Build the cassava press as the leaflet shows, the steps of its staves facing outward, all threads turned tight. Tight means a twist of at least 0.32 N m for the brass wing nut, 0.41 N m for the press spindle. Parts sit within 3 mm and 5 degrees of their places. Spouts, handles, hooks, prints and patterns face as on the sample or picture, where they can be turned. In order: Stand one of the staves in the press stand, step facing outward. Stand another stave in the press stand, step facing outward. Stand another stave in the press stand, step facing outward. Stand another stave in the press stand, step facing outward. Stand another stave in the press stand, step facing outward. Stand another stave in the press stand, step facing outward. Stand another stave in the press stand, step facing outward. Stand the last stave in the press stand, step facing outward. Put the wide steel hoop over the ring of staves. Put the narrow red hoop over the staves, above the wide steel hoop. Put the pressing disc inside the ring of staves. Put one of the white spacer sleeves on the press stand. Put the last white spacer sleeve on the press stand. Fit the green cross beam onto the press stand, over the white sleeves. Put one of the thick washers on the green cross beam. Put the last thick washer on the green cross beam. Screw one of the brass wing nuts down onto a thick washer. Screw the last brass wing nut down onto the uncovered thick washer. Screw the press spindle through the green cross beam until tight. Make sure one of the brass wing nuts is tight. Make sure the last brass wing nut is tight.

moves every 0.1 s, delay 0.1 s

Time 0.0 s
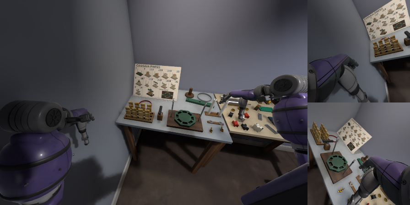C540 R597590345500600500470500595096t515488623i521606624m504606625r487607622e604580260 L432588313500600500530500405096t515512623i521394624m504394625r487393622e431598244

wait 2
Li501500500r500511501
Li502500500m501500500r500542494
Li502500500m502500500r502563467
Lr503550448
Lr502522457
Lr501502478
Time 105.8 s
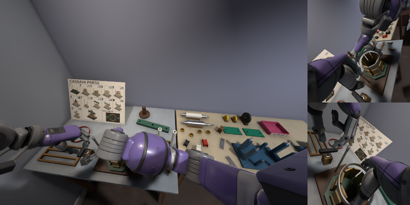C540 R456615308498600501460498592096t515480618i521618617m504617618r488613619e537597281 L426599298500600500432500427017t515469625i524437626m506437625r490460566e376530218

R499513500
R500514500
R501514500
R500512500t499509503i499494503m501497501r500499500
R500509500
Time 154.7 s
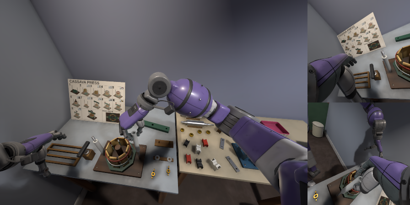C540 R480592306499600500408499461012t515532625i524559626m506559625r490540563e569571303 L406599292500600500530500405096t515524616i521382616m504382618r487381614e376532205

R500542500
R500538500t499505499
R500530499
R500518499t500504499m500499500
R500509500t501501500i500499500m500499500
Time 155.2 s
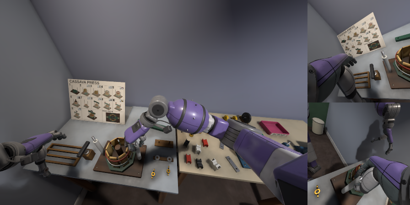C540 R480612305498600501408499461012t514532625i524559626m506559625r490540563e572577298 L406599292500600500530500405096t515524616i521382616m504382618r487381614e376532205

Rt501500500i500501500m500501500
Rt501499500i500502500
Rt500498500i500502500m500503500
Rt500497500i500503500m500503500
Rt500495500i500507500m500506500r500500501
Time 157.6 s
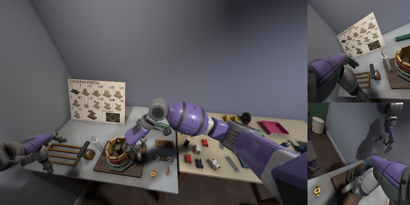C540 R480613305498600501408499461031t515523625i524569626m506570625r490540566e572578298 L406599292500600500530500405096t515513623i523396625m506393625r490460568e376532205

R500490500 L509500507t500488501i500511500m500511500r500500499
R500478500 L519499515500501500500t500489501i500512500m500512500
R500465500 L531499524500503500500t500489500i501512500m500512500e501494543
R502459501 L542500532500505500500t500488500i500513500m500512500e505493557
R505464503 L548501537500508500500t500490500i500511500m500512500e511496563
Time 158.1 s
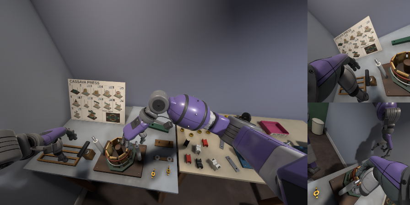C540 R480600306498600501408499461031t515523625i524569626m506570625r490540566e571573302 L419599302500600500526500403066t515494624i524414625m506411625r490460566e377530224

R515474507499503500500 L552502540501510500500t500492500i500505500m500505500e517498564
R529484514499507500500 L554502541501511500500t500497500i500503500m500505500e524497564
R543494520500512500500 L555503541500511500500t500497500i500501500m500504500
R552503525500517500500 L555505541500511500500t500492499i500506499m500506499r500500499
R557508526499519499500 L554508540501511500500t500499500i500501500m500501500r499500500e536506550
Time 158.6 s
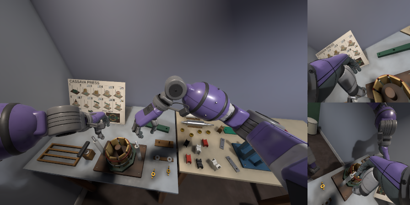C540 R498592314498600501403498477031t515523625i524569626m506570625r490540566e587566297 L448601324499600499507499400048t515485624i524422625m506421625r490460566e391530257

R557509526499519499500 L552509539501511499500i500499500r500501500e539506545
R557509527500520499500 L552512539501511500500r500500501e542509541
R558510528500520499500 L553515540501511500500t500501500e547512538
R555509526500518500500 L551520539501511500500e549515532
R548508522500514500500 L548524537501511500500e550519527
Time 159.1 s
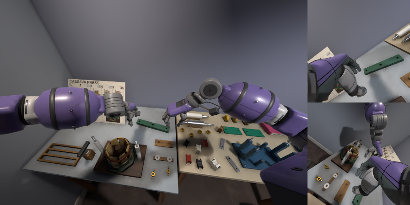C540 R528597328499600500401499512031t515523625i524569626m506570625r490540566e609554281 L475608345499600500487500401050t515485624i524421625m506421625r490460567e414535278

R538507518500510499500 L546532535501511499500e552525522
R524505512 L540539532501510499500r500500499
R513501507500502500500 L531544527501509500500
R505501502 L521548518501507500500
L511541510501504500500e529538495
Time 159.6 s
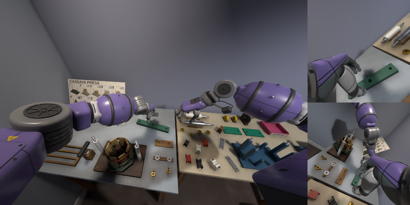C540 R540599334499600500402499522031t515523625i524569626m506570625r490540566e613548277 L496629360500600499470500405050t515485624i524421625m506421625r490460566e441551286

L504531505e518532492
L499518502e508520494
L498507501
hold
hold
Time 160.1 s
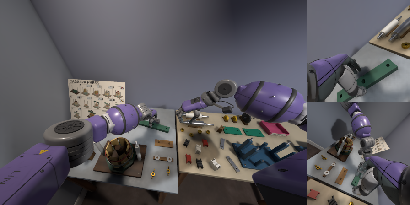C540 R540599334499600500402499522031t515523625i524569626m506570625r490540566e614548277 L497637361500600500468500405050t515485624i524421625m506421625r490460566e447560283

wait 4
L499499500
hold
hold
hold
L500505500
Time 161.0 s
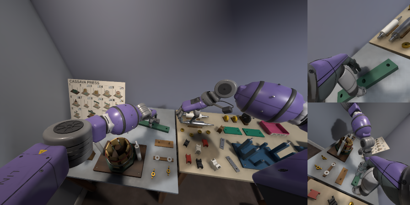C540 R540599334499600500402499522031t515523625i524569626m506570625r490540566e614548277 L497637361500600500468500405050t515485624i524421625m506421625r490460566e446560283

L500509500
L501513500e508514495
L500515500e510517493
L500514500e509514494
L500509501e507508496
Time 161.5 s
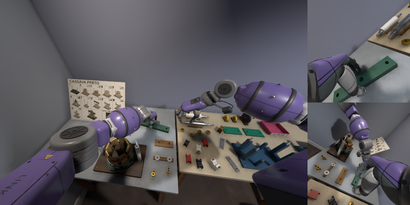C540 R540599334499600500402499522031t515523625i524569626m506570625r490540566e613548277 L497643361500600500468500405050t515485624i524421625m506421625r490460566e450565282

hold
L500501500
hold
Lt500495500i500505500m500505500
hold
Lt500495500i500505500m500505500
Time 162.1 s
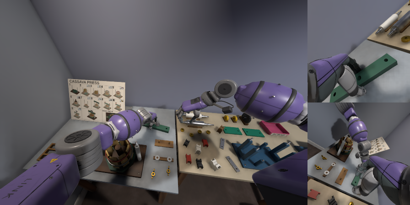C540 R540599334499600500402499522031t515523625i524569626m506570625r490540566e614548277 L497645361500600500468500405045t515483624i524424625m506423625r490460566e451567281

Lt500496500i500504500m500505500
Lt500496500i500504500m500505500
Lt500496500i500504500m500505500
Lt500500499i500499500m500501500
Lt500493499i500502500m500503499r500500499
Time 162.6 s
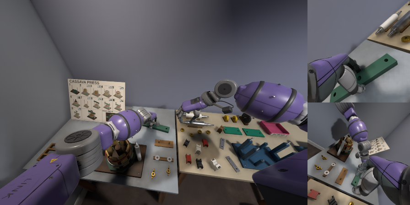C540 R540599334499600500402499522031t515523625i524569626m506570625r490540566e614548277 L497645362500600500468500405036t515480624i524428625m506429626r490460566e451567281

Lt501486497i499505499m500505498r500500497
Lt501482496i499508498m500508497
Lt501484496r500500497
Lt501483496i499508498m500509497r500500497
hold
Lr500500497
hold
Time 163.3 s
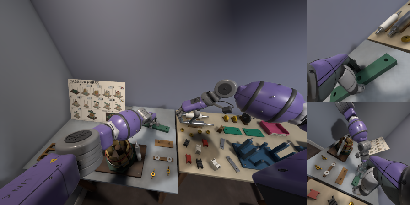C540 R540599334499600500402499522031t515523625i524569626m506570625r490540566e614548277 L497645361500600500468500405033t515477624i523429625m506429625r490460560e451567281

L500496500r500499497
L500490500e493500499
L497480496e479498499
L491470488500499500500r500499499
L481461478500498500500
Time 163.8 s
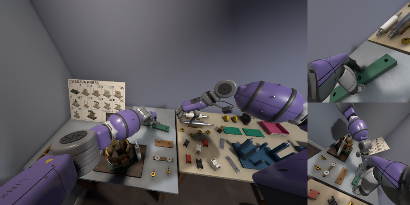C540 R540599334499600500402499522031t515523625i524569626m506570625r490540566e613548277 L496640360500600500469500405033t515477624i523429625m507429625r490459557e443566280

L474458468500496500500
L469459461500495500500r500499499
L469461459499495499500
L469462459499495500500e451484479
L468462459499495500500e455482477
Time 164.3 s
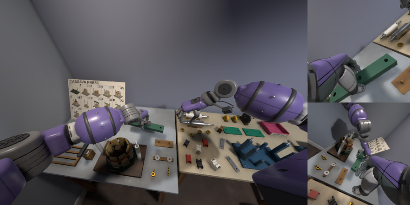C540 R540599334499600500402499522031t515523625i524569626m506570625r490540566e614548277 L481619342500600501476501403033t515477624i523429625m507429625r490457556e413560271

L468463460499495500500e459481475
L468463459499495500500e462480473
L468463459499495500500e464479471
L469464461499495500500e468480470
L473470465e473482471
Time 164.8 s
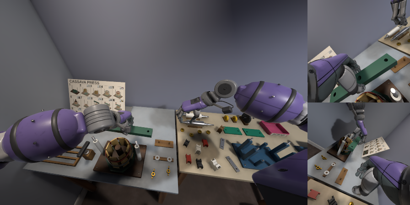C540 R540599334499600500402499522031t515523625i524569626m506570625r490540566e614548277 L466602322500600502485502401033t515477624i523429625m507429625r490457556e396552259

L477477470499498500500e478485473
L484489479e486491480
L491500489e493497488
L496505495e498501494
Le500501498
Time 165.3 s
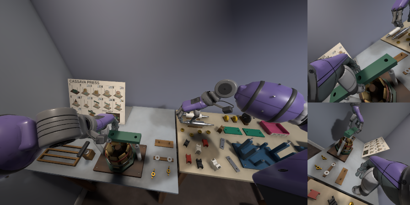C540 R540599334499600500402499522031t515523625i524569626m506570625r490540566e614548277 L456593309500600501488501401033t515477624i523429625m507429625r490457556e386546247

L500500500
hold
hold
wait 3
L500499499499500500500
L500500499498500499500
